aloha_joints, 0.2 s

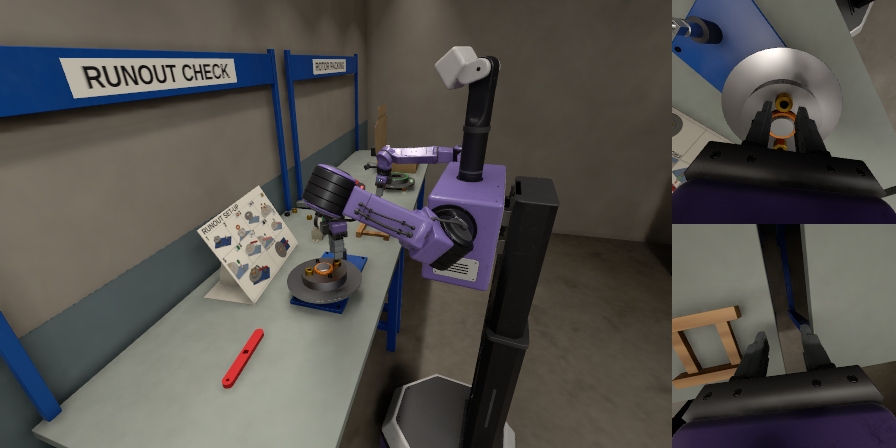R joints 113 87 63 95 58 91 -26, 489 -534 959, 19 -8 -98, 13 -99 10, 45. L joints 128 32 55 116 92 79 -87, 420 97 997, 0 1 -100, -71 70 0, 33. Torso joints 765. Base. Camera -5 928 1551, 41 -80 -43, -90 -43 -4
[2.228, 0.560, 0.968, 2.031, 1.603, 1.385, -1.525, 0.35, 1.973, 1.511, 1.101, 1.654, 1.014, 1.584, -0.455, 0.48, 0.765, 0.000, 0.000, 0.000]

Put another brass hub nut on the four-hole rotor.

[2.232, 0.559, 0.969, 2.026, 1.610, 1.391, -0.966, 0.35, 1.897, 1.364, 1.050, 1.345, 1.189, 1.537, -0.794, 0.48, 0.765, 0.000, 0.000, 0.000]
